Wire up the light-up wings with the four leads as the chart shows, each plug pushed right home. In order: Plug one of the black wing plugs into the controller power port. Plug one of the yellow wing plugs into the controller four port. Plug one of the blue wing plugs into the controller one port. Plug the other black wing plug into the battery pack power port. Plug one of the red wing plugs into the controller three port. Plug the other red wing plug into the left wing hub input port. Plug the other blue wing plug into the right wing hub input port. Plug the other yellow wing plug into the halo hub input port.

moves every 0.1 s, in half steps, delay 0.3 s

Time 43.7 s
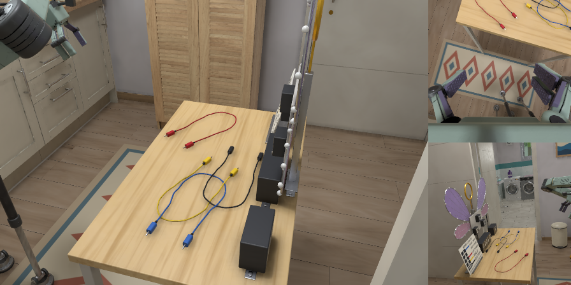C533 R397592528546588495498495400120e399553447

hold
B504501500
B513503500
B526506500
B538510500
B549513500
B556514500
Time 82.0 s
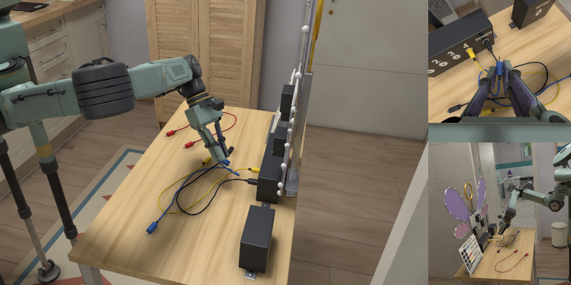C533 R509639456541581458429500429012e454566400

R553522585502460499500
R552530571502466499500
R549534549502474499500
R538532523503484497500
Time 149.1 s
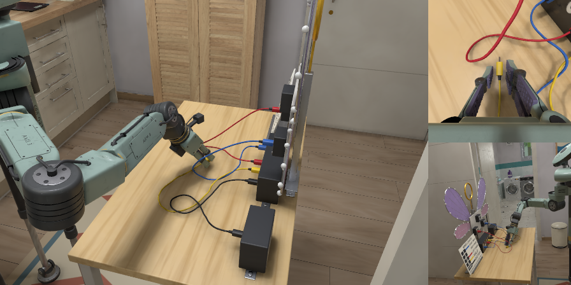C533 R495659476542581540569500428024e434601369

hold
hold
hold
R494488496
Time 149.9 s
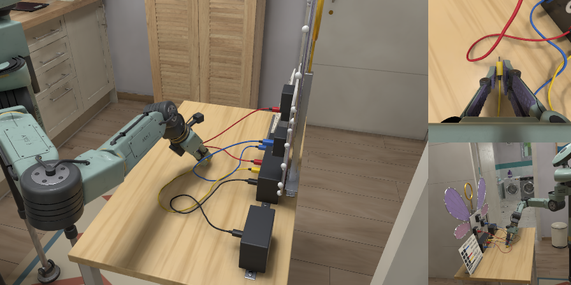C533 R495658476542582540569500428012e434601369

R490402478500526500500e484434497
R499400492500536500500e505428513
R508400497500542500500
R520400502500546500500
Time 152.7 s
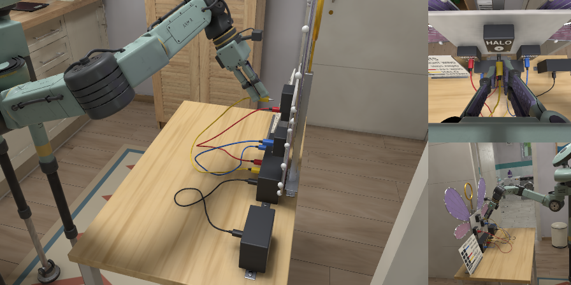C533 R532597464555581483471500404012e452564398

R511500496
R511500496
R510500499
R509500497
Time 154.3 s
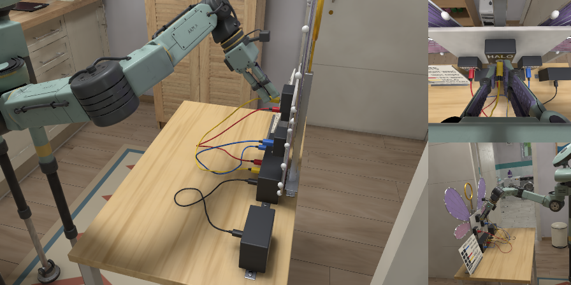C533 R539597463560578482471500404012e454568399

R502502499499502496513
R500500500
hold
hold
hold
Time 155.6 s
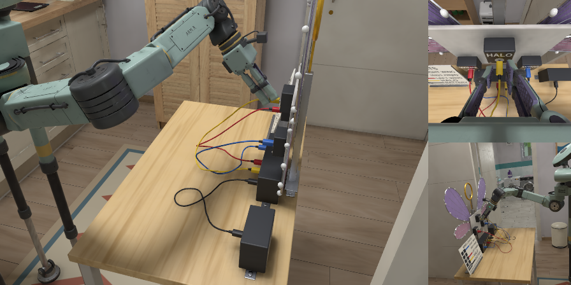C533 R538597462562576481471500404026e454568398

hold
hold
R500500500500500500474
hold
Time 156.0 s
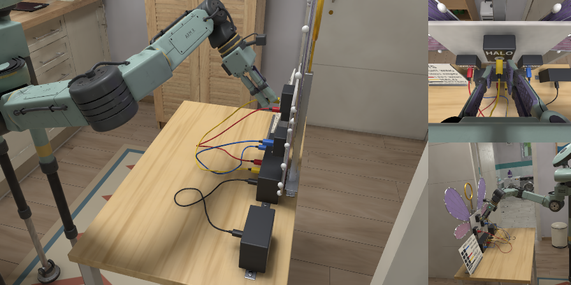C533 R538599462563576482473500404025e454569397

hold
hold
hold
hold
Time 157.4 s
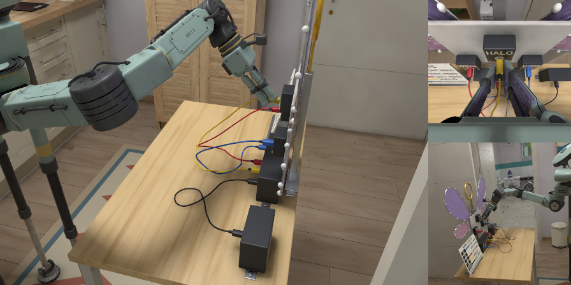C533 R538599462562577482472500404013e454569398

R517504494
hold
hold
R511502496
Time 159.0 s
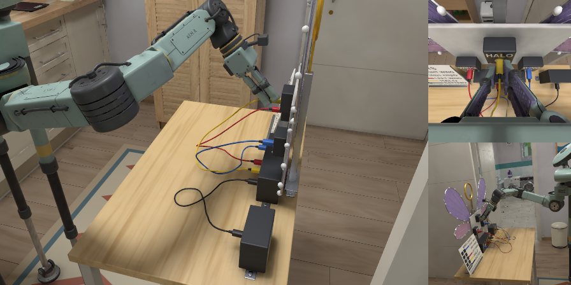C533 R539599462563576482473500404013e454569397

hold
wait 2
R489492504
R475482507
R453474512
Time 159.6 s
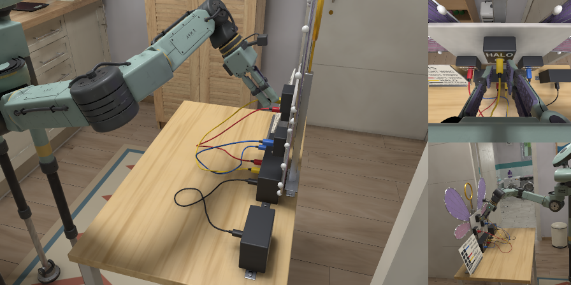C533 R539599462563576482473500404026e454569397

R436472516500500500514e485474493
R422476521e485472493
R415480523501500502528e485476495
R411484525e489480498
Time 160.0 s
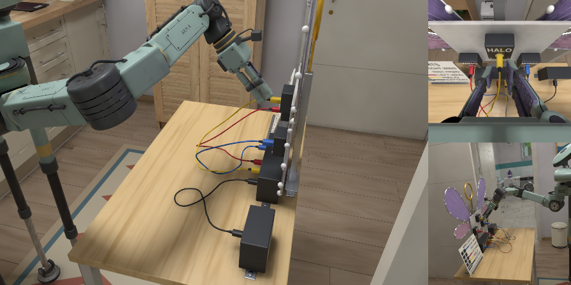C533 R535596463563576482472500404026e453567397

R413488524499500503531e492482501
R423488523e493480505
R434492519501500502528
R454494514
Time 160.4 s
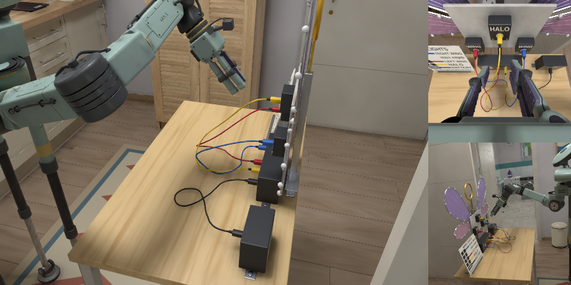C533 R516591468563576483473500404045e450562395

R469496509
R485498505
hold
hold
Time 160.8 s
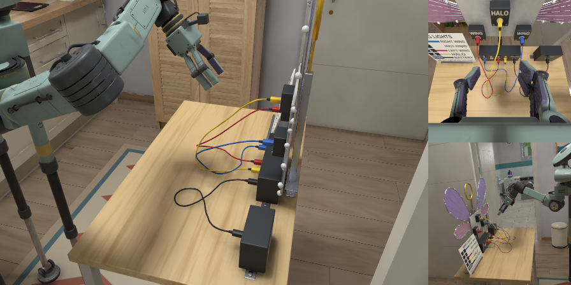C533 R502589472563576483473500404081e448559395

hold
hold
hold
hold
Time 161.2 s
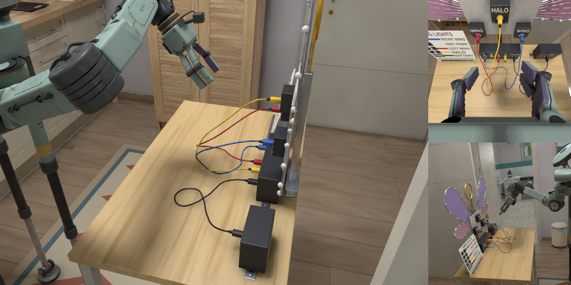C533 R500589473562576483473500404082e448559396

hold
hold
hold
hold
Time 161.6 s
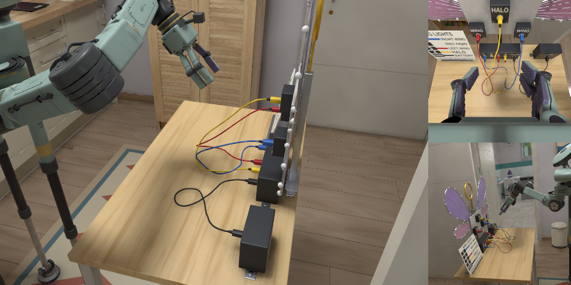C533 R500589473562576483473500404082e448559396

hold
hold
hold
hold
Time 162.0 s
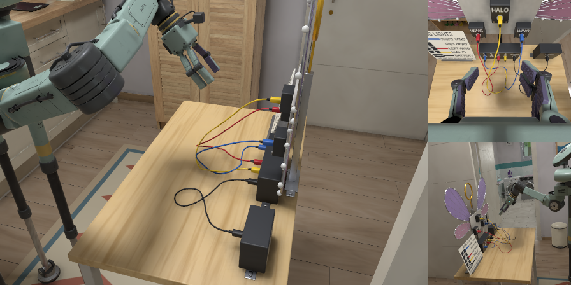C533 R500589473562576483473500404082e448559396

done
